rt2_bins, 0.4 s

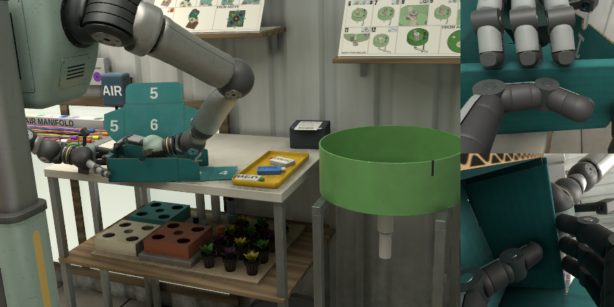R 431 67 877, -30 93 -19, 5 21 98, 14, tips 0 -5 137, 23 25 147, 0 27 147, -23 30 147. L 426 73 855, 24 -95 -18, -97 -23 -7, 126, tips 0 83 141, 23 22 99, 0 -83 143, -23 -76 146. Base. Camera -975 -1035 1371, 85 44 -28, 44 -89 -6

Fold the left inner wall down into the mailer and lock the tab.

0 130 124 129 128 128 128 224 128 128 128 128 128 128 128 128 128 128 128 128 128 128 128 128 128 128 0 128 128 128 128 128 128 128 128 128 128 128 128 128 128 128
